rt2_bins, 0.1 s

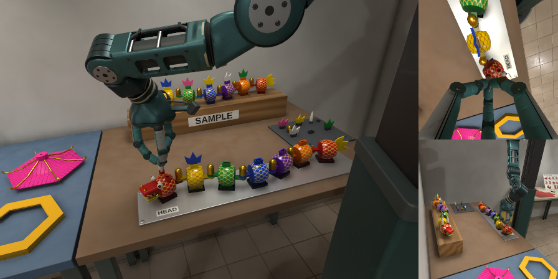R 115 443 888, -4 -1 -100, -91 40 3, 3, tips 0 -9 151, 9 5 152, -8 5 152. Base. Camera -329 230 1187, 86 18 -47, 18 -98 -5

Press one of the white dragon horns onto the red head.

0 128 128 125 128 128 128 201 128 128 128 128 128 128 128 128 128 128 128 128
